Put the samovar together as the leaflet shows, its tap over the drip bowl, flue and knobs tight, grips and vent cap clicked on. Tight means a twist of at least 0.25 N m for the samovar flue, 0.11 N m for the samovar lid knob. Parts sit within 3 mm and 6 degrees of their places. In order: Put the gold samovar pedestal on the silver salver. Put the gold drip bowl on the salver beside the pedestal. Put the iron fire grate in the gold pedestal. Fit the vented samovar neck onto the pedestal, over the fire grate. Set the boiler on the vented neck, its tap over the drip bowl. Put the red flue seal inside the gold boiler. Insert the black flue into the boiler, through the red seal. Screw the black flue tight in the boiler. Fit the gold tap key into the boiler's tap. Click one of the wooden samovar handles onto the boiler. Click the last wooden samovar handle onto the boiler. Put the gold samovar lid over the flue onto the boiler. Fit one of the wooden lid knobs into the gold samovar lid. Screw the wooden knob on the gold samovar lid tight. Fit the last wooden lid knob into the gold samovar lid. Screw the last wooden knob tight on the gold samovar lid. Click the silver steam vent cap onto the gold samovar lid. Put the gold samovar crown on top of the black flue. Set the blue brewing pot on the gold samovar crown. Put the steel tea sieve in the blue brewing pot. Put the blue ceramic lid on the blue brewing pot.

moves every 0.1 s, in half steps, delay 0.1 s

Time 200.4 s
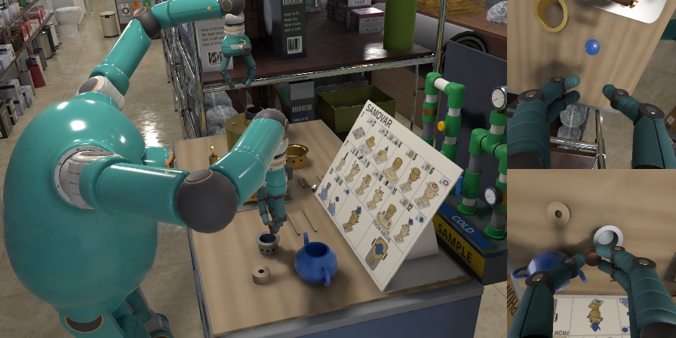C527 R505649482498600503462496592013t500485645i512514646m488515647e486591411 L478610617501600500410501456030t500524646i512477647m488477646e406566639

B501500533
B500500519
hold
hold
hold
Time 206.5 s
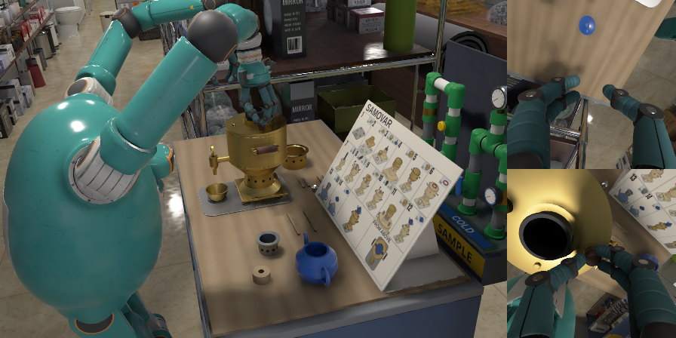C527 R499612541510599491578486439012t500485645i512513646m488515647e480545474 L469610623500600500414501448030t500524646i512477647m488477646e397566639

R501502494498492500500t500504499i500497499m500496499
R501500494498490500500t500499500i500501500m500501500
R501500496498490500500t500498500i500502500m500502500
R501498496498490500500t500498500i500503500m500504500
R501494496500482500500t500498500i500504500m500505500
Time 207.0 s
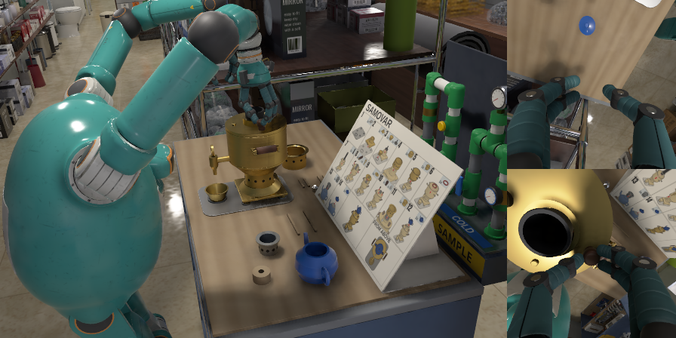C527 R499612540510599491582486445018t500481645i512516647m488517647e481546473 L469610623500600500414501448030t500524646i512477647m488477646e397566639

R499490496500444500500t500498499
R497490496500406500500m500502500e514510470
R497494496498388500500i500502500e521512465
R499498496498384500500i500502500
R502500498500384500500t500500501e527528462
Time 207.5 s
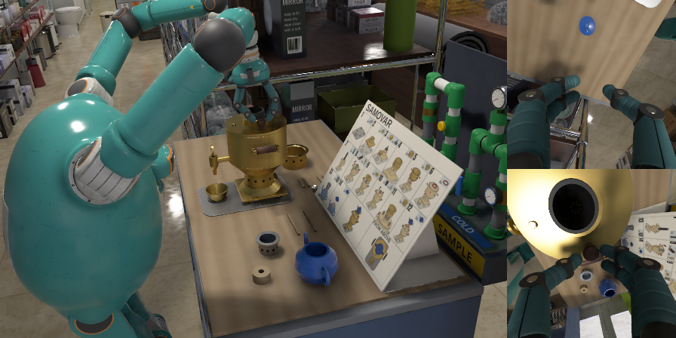C527 R499610540514599501596486523024t500479645i512519647m488520647e486550465 L469610623500600500414500448030t500524646i512477647m488477646e398567639

R502498498500386502500
R500500498498386502500t500500501
R502500498500386500500e527538478
R504500497500386500500
R504500497500384500500e519530493
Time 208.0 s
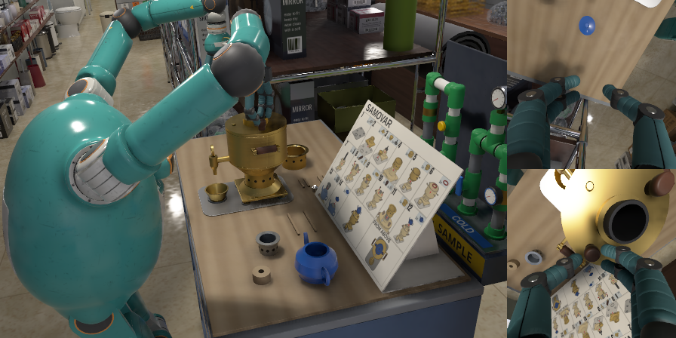C527 R499609539505599513525486596024t500479646i512520647m488520647e493559458 L469610623501600500414501448030t500524646i512477647m488477646e397566639

R506504499498384500500
R504500501500386500500
R505500503500386500500e519532518
R503500504500384500500
R501500504498384500500e513526533
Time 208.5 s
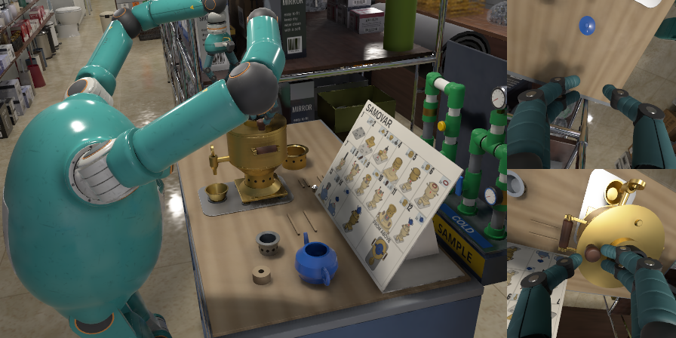C527 R500610539491599510427486567024t500479646i512520647m488520647e498568461 L469610623500600500414500448030t500524646i512477647m488477646e397567639

R503502504498384500500
R503502506500384500500e505520538
R501502504500386500500
R499504504500386500500e497502533
R499512504500384500500e490482528
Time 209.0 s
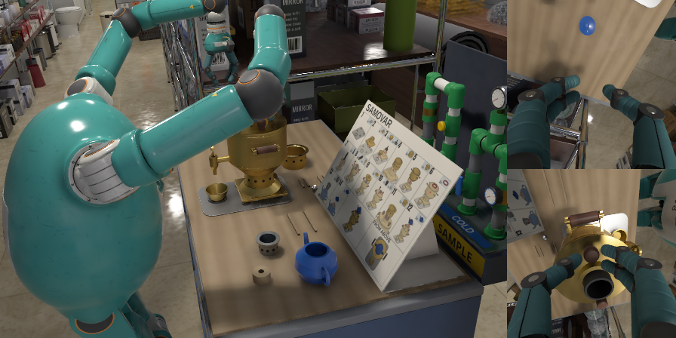C527 R500611540486599496407486467024t500479646i512520647m488520647e499573471 L469610623500600500414501448030t500524646i512477647m488477646e397566639

R499508504500384498500e489484524
R498508502500394498500e497502521
R498506502500434500500e502508512
R500504500500476502500
R500500500
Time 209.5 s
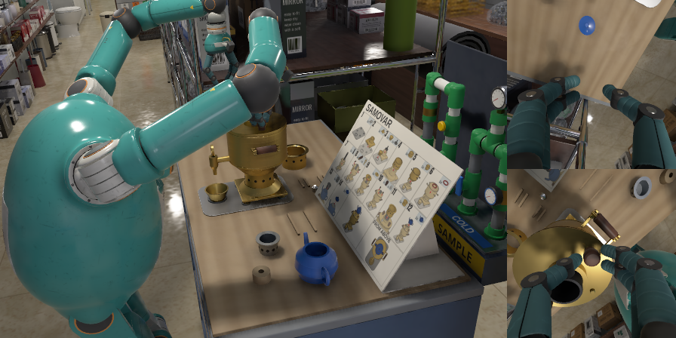C527 R500612540492599488454486413024t500479646i512520647m488520647e499572476 L469610623500600500414500448030t500524646i512477647m488477646e398567639

hold
Rt500505500i500495500m500495500
R500500500500496500500m500494500
R500500500500492500500t500506500i500495500m500494500
R500500500500492500500t500500499i500494500m500494500
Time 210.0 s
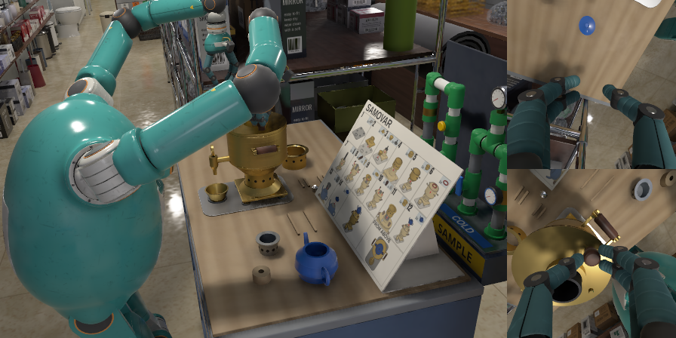C527 R500612540492599488456486411017t500482646i512516647m488516647e499572476 L469610623500600500414501448030t500524646i512477647m488477646e397567639

R500500500500492500500i500494500m500499500
R500500500500498500500t500503499i500499499m500498499
R500502500500506500500t500510497i500497498m500494497
R500502500500510500500t500515495i500493496m500490496
R500500500500516500500i500492497
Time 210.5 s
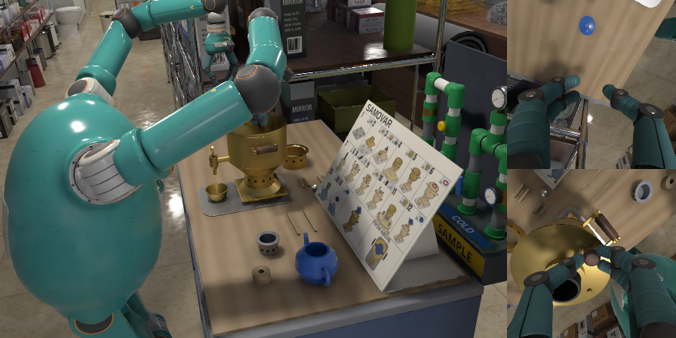C527 R500612540492599488455486412014t500483645i512514646m488515647e499572476 L469610623500600500414500448030t500524646i512477647m488477646e397567639

R502500498500550500500
R503500495500588498500i500492497e497486478
R503500495500604500500m500490496
R501500496500608500500t500513495i500491497m500488496e496482468
R501500496500608500500t500515494i500489496m500487495
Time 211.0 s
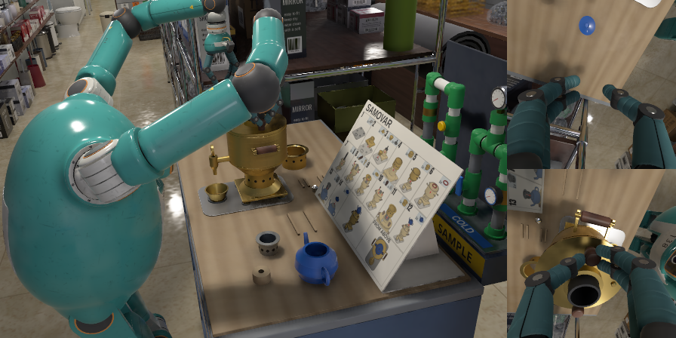C527 R500612540487599498404487477013t500484645i512514646m488515647e498569470 L469610623500600500414500448030t500524646i512477647m488477646e397566639

R501498494500608500500t500516493i500488495m500486494
R501498494500608500500e491478463
R499500494500608500500t500514494i500489496m500487495
R499498494500608500500t500516493i500488495m500486494e483470468
R499498496500608500500
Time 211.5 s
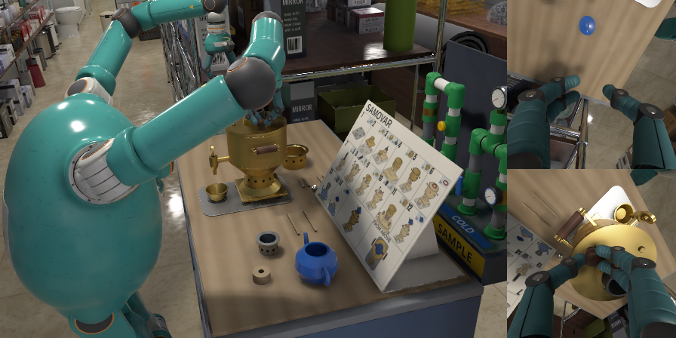C527 R500612539490599509423487562013t500485645i512514646m488515647e495563461 L469610623500600500414500448030t500524646i512477647m488477646e397566639

R497498496500608500500
R497500496500608500500e477466483
R497498496500608498500
R498498498500608498500e471460498
R500498498500608500500
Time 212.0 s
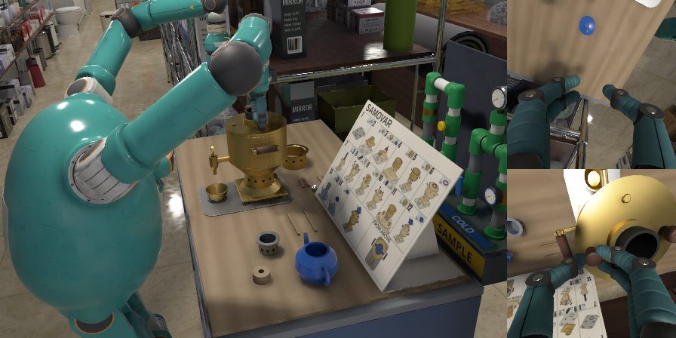C527 R499613539503599513512487598013t500485645i512514646m488515647e489554458 L469610623500600500414500448030t500524646i512477647m488477646e397566639

R500498498500608500500e470462514
R500498500500608498500
R500498500500608498500
R502500500500608500500e468468533
R502498500500608498500
